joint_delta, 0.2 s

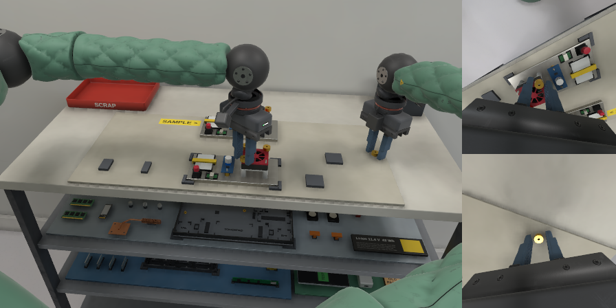R joints 109 55 -117 89 -79 79 -101, 846 -450 23, 0 0 -100, -74 -67 0, 28. L joints 95 16 -89 103 95 -90 -125, 671 -145 75, 0 0 -100, 53 85 0, 24. Torso joints 483. Camera -11 -280 569, 79 19 -58, 24 -97 1

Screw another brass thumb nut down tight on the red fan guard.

L505500496499504503773500
